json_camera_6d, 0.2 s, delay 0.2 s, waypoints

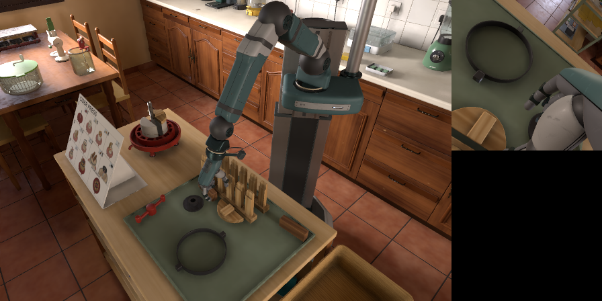R -29 140 1065, 29 65 70, -76 61 -25, 41, tips 15 8 124, 15 85 126, 7 43 74. Base. Camera 1715, -2 -78 -63
{"arm": {"position": [-0.029, 0.140, 1.065], "rotation": [0.585, 0.457, -0.669, -0.756, 0.607, -0.246], "gripper": 0.041, "thumb": [0.015, 0.008, 0.124], "index": [0.015, 0.085, 0.126], "middle": [0.007, 0.043, 0.074]}, "base": [0.000, 0.000, 0.000]}

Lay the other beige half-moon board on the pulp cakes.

{"arm": {"position": [-0.009, 0.183, 1.071], "rotation": [0.712, 0.414, -0.567, -0.655, 0.682, -0.324], "gripper": 0.040, "thumb": [0.015, 0.009, 0.124], "index": [0.015, 0.085, 0.126], "middle": [0.007, 0.043, 0.074]}, "base": [0.000, 0.000, 0.000]}
